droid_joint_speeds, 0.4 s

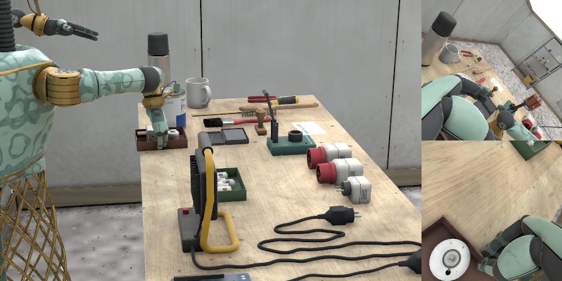R joints 86 18 79 65 88 91 -2, 461 -127 21, 29 27 -92, -58 -72 -39, 0, tips 13 33 104, 18 42 104, 4 43 105. L joints 144 75 59 129 117 25 -83, 369 80 342, -1 -99 -11, -95 -3 32, 81, tips 13 10 103, 18 -89 104, 3 -89 105. Torso joints 748. Camera -959 -1463 718, 73 59 -33, 63 -78 -2

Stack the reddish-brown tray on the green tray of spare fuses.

[0.10, 0.04, 0.03, 0.09, 0.05, 0.09, 0.03, 1.00, 0.000, 0.000, 0.000, 0.000, 0.000, 0.000, 0.000, 0.000, 0.000, 0.01, 0.01, 0.00, 0.01, 0.00, 0.01, 0.01, 0.00, 0.000, 0.000, 0.000, 0.000, 0.000, 0.000, 0.000, 0.000, 0.000, 0.000]
